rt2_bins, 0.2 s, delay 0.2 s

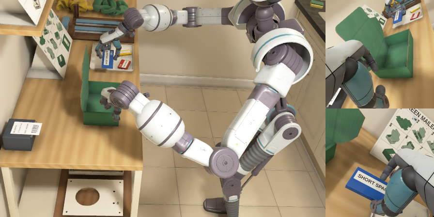R 764 -291 114, 2 0 -100, 100 0 2, 35, tips 21 20 152, 22 95 149, 8 56 79. L 736 222 153, 8 -15 -99, -48 86 -17, 23, tips 24 -28 133, 25 -89 135, 9 -54 93. Base. Camera 722 1583 1246, -12 -78 -61, -99 7 11

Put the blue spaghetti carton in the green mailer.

0 127 161 130 128 128 128 212 128 128 128 128 128 128 128 128 128 128 128 128 128 128 128 204 128 128 128 128 128 128 128 128 128 128 128 128
